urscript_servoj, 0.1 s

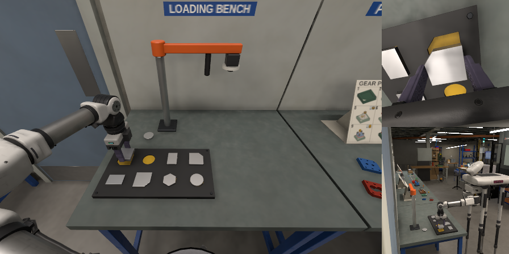R joints -80 107 96 97 73 84 -105, 684 273 920, -3 1 -100, 100 -1 -3, 59. Torso joints 597. Base. Head 0 39. Camera 256 0 1400, 78 0 -63, 0 -100 0
servoj([-1.3938, 1.8707, 1.6720, 1.6944, 1.2808, 1.4668, -1.8308])
rq_move(117)
set_torso([0.597])
set_base([0.000, 0.000, 0.0000])
set_head([0.0005, 0.6792])

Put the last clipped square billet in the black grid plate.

servoj([-1.4008, 1.8633, 1.6855, 1.7072, 1.3127, 1.4389, -1.8366])
rq_move(140)
set_head([0.0027, 0.6773])
